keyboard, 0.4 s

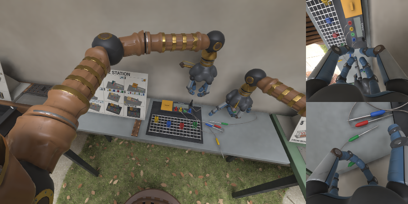R 475 704 499, 0 100 0, -9 0 100, 0, tips 0 -7 162, 120 0 175, 0 8 162, -120 0 175. L 245 556 544, 0 100 0, -39 0 92, 29, tips 0 24 179, 25 0 179, 0 -25 179, -25 0 179. Base. Camera 770, 0 77 64, 100 0 0

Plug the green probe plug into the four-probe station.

R> r7 index -2 0 0 ring 2 0 1 L> x1
